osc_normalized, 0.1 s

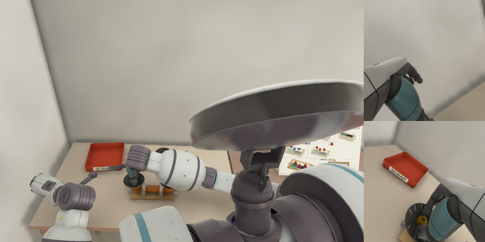R 687 129 96, 0 0 -100, 99 -15 0, 14, tips 22 34 153, 23 82 154, 9 54 92. L 621 455 191, 46 20 -86, -50 -74 -44, 72, tips 21 5 153, 22 -121 154, 8 -54 93. Base. Camera -144 243 980, 77 -30 -57, -34 -94 4

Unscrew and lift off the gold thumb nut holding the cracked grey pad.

[0.000, 0.000, 0.000, 0.000, 0.000, 0.098, 0.87, 0.000, 0.000, 0.000, 0.000, 0.000, 0.000, 0.000, 0.000, 0.000, 0.000, 0.000, 0.000, 0.000, 0.000, 0.000, -0.21, 0.000, 0.000, 0.000, 0.000, 0.000, 0.000, 0.000, 0.000, 0.000, 0.000, 0.000, 0.000]
